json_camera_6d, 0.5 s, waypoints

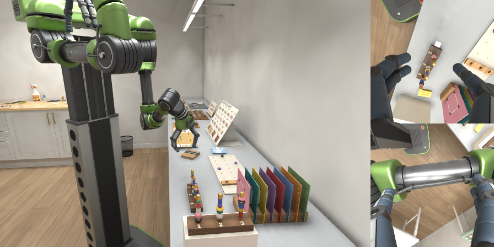R -341 -315 677, 2 96 27, 79 16 -59, 126, tips 0 -75 146, 12 74 147, -12 74 147. L 1 107 975, 2 96 27, 91 -13 40, 70, tips 0 44 145, 12 -43 146, -12 -43 145. Base. Camera 1437, -1 -96 -27
{"right": {"position": [-0.341, -0.315, 0.677], "rotation": [0.608, -0.227, 0.761, 0.794, 0.155, -0.588], "gripper": 0.126, "thumb": [0.000, -0.075, 0.146], "index": [0.012, 0.074, 0.147], "middle": [-0.012, 0.074, 0.147]}, "left": {"position": [0.001, 0.107, 0.975], "rotation": [-0.416, -0.238, 0.878, 0.909, -0.127, 0.397], "gripper": 0.070, "thumb": [0.000, 0.044, 0.145], "index": [0.012, -0.043, 0.146], "middle": [-0.012, -0.043, 0.145]}, "base": [0.000, 0.000, 0.000]}

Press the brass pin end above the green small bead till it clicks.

{"right": {"position": [-0.340, -0.315, 0.676], "rotation": [0.608, -0.227, 0.761, 0.794, 0.156, -0.588], "gripper": 0.126, "thumb": [0.000, -0.075, 0.146], "index": [0.012, 0.074, 0.147], "middle": [-0.012, 0.074, 0.147]}, "left": {"position": [0.000, 0.106, 0.976], "rotation": [-0.416, -0.243, 0.876, 0.909, -0.126, 0.397], "gripper": 0.069, "thumb": [0.000, 0.043, 0.144], "index": [0.012, -0.043, 0.146], "middle": [-0.012, -0.042, 0.145]}, "base": [0.000, 0.000, 0.000]}
